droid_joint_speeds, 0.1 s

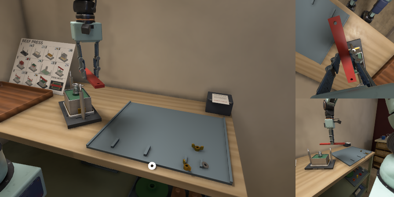R joints -19 18 -28 98 9 67 -52, 495 -32 223, 0 0 -100, -66 75 0, 33. Torso joints 362. Base. Camera -173 -371 440, 90 15 -40, 18 -98 5

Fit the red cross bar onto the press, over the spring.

[-0.19, 0.43, 0.19, -0.61, 0.08, 0.22, 0.44, 0.82, 0.000, 0.000, 0.000, 0.00]
